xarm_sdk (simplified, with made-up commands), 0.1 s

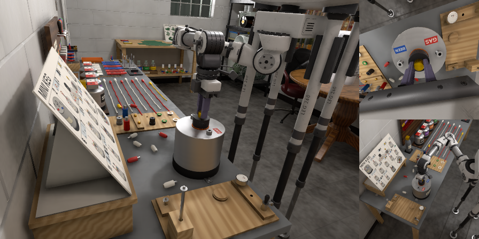R 602 30 210, 1 0 -100, 30 96 0, 23. Base. Camera 1103 533 518, -57 -70 -43, -80 60 7
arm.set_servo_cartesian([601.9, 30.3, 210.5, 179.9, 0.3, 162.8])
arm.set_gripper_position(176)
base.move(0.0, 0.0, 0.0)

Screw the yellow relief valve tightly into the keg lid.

arm.set_servo_cartesian([601.9, 30.2, 210.6, 179.5, 0.0, 133.8])
arm.set_gripper_position(110)
base.move(-0.2, -0.1, 0.0)
